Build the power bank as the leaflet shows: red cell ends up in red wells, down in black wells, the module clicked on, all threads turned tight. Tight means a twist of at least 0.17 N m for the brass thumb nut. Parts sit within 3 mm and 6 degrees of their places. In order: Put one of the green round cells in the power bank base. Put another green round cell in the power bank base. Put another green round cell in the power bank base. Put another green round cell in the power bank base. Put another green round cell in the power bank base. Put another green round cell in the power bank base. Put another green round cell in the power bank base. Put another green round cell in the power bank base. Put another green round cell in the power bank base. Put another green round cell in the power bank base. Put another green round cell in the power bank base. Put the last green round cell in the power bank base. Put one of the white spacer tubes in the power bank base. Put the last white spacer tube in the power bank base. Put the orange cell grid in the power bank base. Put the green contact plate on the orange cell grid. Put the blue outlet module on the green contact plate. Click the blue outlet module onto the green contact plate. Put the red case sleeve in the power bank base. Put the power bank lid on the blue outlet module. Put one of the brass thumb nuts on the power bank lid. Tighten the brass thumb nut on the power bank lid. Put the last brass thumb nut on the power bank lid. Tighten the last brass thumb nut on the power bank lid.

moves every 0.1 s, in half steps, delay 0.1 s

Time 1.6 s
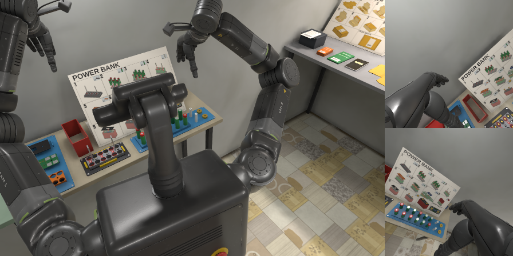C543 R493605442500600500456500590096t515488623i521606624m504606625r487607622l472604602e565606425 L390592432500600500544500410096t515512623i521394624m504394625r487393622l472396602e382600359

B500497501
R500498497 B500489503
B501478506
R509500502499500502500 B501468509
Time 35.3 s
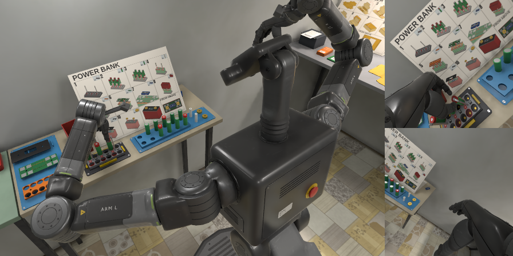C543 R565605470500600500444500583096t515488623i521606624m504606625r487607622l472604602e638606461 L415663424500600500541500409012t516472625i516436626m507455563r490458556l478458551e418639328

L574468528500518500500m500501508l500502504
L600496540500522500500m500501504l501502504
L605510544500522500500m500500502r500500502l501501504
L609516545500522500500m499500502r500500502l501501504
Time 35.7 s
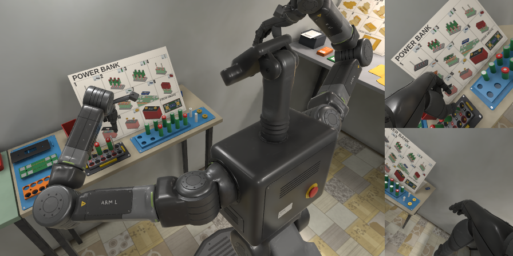C543 R565605470500600500444500583096t515488623i521606624m504606625r487607622l472604602e638606461 L427657429500600501532501405013t515473625i515434626m507456570r490460562l478460555e418639334

L608516543500522500500r500500502l500500503e507508568
L609516542500522500500i500500499m500500502r500500502e510506570
L606518542500522500500m500500502r500500502
L592526537500518500500m500500502r500500502
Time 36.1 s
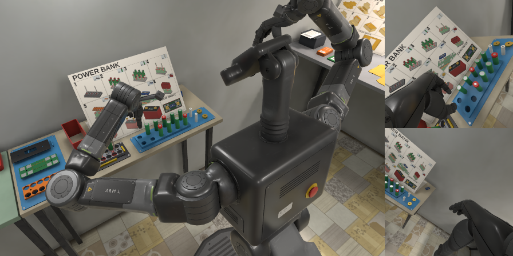C543 R565605470500600500444500583096t515488623i521606624m504606625r487607622l472604602e638606461 L451662439500600500515500401013t515473625i515434625m506456572r490460564l478461559e420641352

L571534526501512498500m500500502
L540544513501506498500
L515546504
L501534498
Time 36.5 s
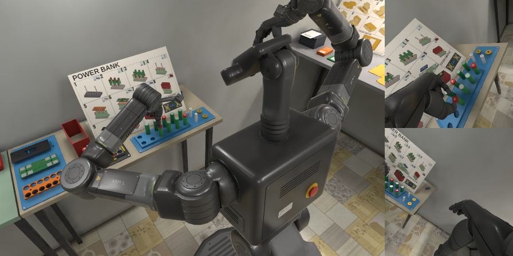C543 R565605471500600500444500583096t515488623i521606624m504606625r487607622l472604602e638607461 L463669444500600500508500400013t515473625i515434625m506456574r490460566l478461559e423646357

hold
hold
hold
hold
hold
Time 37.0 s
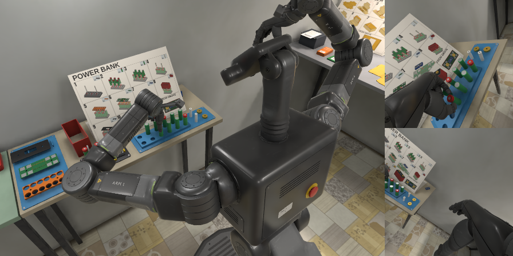C543 R565605470500600500444500583096t515488623i521606624m504606625r487607622l472604602e638607461 L463672444500600500508500400013t515473625i515434625m506456574r490460566l478461559e423647357

hold
L498500499
hold
hold
L500498497
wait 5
L501498496t500494499i500504500
hold
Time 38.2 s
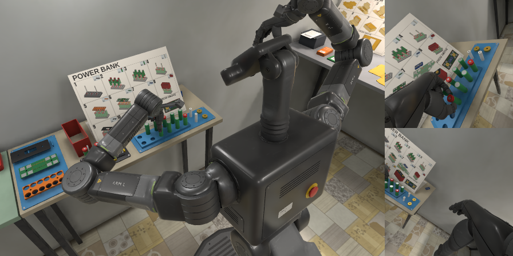C543 R565605470500600500444500583096t515488623i521606624m504606625r487607622l472604602e638607461 L463673444500600500508500400013t515473625i515434625m506456574r490460566l478461559e423647357

Lt500494500
L500498497500502500500i500504500
Lt500500499i500501500
L500498497500500500500t501495498i501507498m500500499r500500499l501500499
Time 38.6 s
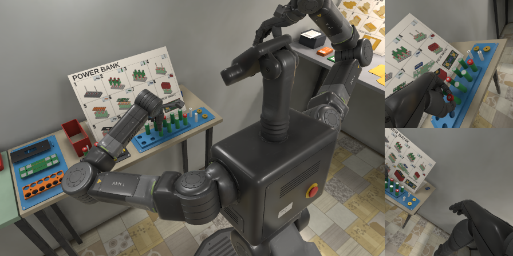C543 R565605470500600500444500583096t515488623i521606624m504606625r487607622l472604602e638607461 L463673444500600500507500400006t515468625i515437626m506456574r490460566l478461559e423647356

L501496498t501489496i502511496m500500497r500500497l501500497
L501490498t501487496i502512496
L501470498t501487496i502512496m500500497r500500497
L500444497m500500497r500500497l501499498
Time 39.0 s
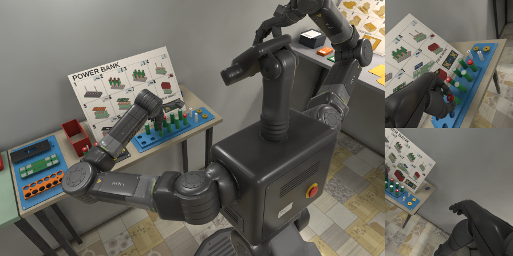C543 R565605471500600500444500583096t515488623i521606624m504606625r487607622l472604602e638607461 L463672444500600500507500400005t515467624i516439625m506456572r490460564l479461557e423647357

L500416497m500500497l501499498
L495400494m500500497r500500497l500500498
L462412474500504500500m500500497r500500497l500500498e488454479
L426436452500510500500e480468437
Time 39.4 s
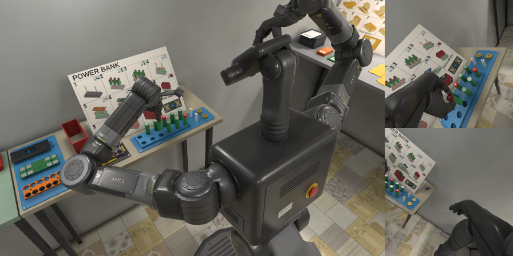C543 R565605471500600500444500583096t515488623i521606624m504606625r487607622l472604602e638606461 L463656443500600500507500400004t515467624i516439625m507456568r490460560l479460554e422638358

L396466432500512500500m500500497r500499497l500499498e476488402
L385486423500512500500e482500391
L382494424500510500500m500500497l500499498
L382494424500510500500
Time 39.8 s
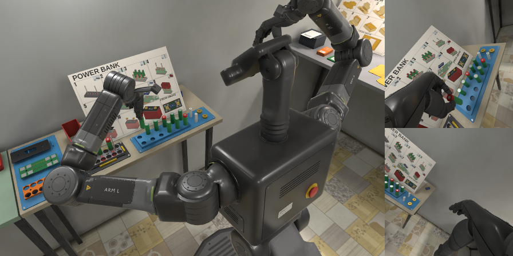C543 R565605470500600500444500583096t515488623i521606624m504606625r487607622l472604602e638607461 L442650431500600500500500400005t515467624i516439625m507456565r490459557l479459552e418637338

L384494425500510500500m500499498r499499499l500499499
L387496425500510500500
L402510434500510500500
L423528449499508502500r500498499
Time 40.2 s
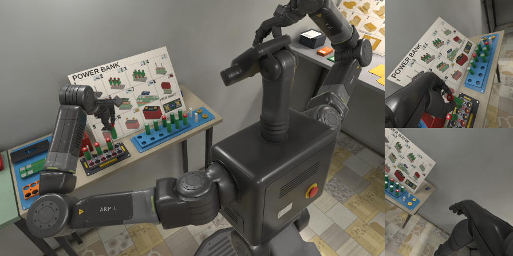C543 R565604470500600500444500583096t515488623i521606624m504606625r487607622l472604602e638607461 L419649416501600501493501400005t515467624i516439625m507455562r490458556l478458551e419637322

L454554471
L484570488
L500574497
L503564500
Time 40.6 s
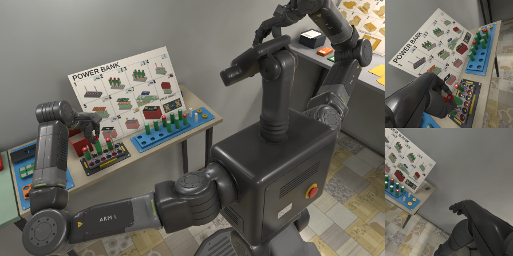C543 R565605470500600500444500583096t515488623i521606624m504606625r487607622l472604602e638607461 L411661411500600500490500400005t515467624i516439625m507455562r490457555l478458551e420639316

L503540500
hold
hold
hold
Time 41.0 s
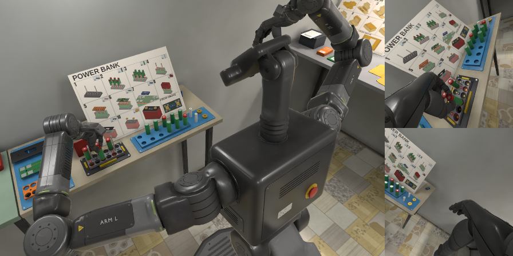C543 R565604470500600500444500583096t515488623i521606624m504606625r487607622l472604602e638607461 L411668411500600500490500400005t515467624i516439625m507455562r490457555l478458551e421641314

hold
hold
L503498500
hold
hold
L503496500
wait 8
L501500498e501492496
L498504499
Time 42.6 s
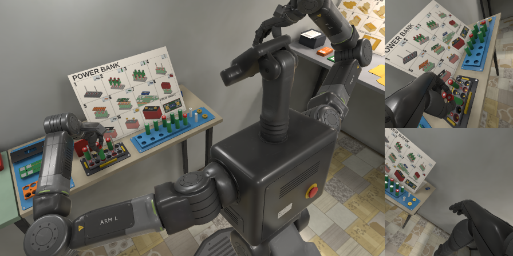C543 R565604470500600500444500583096t515488623i521606624m504606625r487607622l472604602e638607461 L412668411500600500490500400005t515467624i516439625m507455562r490457555l478458551e421640314

L498506499
L501510498
L501508498
L501508498t502487496
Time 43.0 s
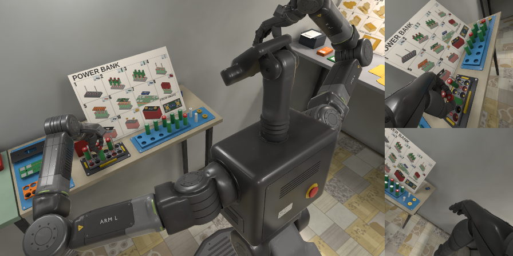C543 R565605470500600500444500583096t515488623i521606624m504606625r487607622l472604602e638606461 L411670411500600500490500400005t515467624i516439625m507455562r490457555l478458551e421640314

L501508498
L501508498
hold
hold
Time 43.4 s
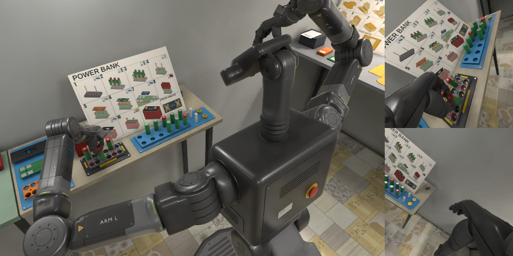C543 R565605470500600500444500583096t515488623i521606624m504606625r487607622l472604602e638606461 L411671411500600500490500400005t516467624i516439625m507455562r490457555l478458551e421640313

hold
Lt501494498i501506498
Lt499500500i500501500
Lt500501500i500499500
L503496500t500501500i500499500
L503482500
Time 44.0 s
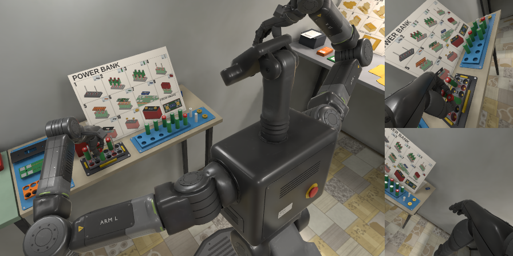C543 R565604470500600500444500583096t515488623i521606624m504606625r487607622l472604602e638606461 L411671411500600500490500400007t515469624i516437625m507455562r490457555l478458551e421640313

L502462501
L500436500
L506426502500498500500t500502500i500499500m500501502r500501501l500501501
L530438523500482500500t500503500i500498500m500501506r500501502
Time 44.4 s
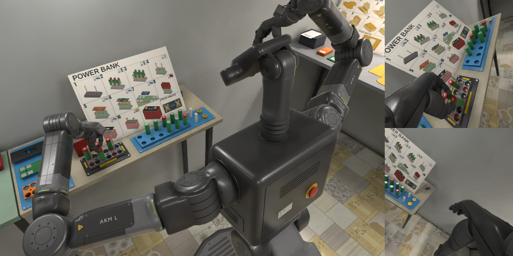C543 R565604470500600500444500583096t515488623i521606624m504606625r487607622l472604602e638606461 L411663411500600500490500400008t516469624i516437625m507455562r490457555l478458551e420639316

L562462551500464500500i499497500r500502506l501502505
L587488573500454500500t500502500m500501505r500501504l501501504
L599502585500452500500m500500502r500501507l501502504
L602510587500452500500m500500502l501502503e495506609
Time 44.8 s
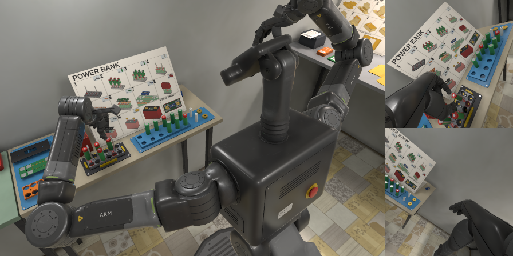C543 R565604470500600500444500583096t515488623i521606624m504606625r487607622l472604602e638606461 L424657422500600500514500401011t515472624i515434625m507457569r490459561l479460555e418639329

L602512587500450500500m500500502r500501505l501501503
L603514585502450501500r500500502
L603514585503450500500m499500502r500500501
L605514587503450500500m499500502l500499501
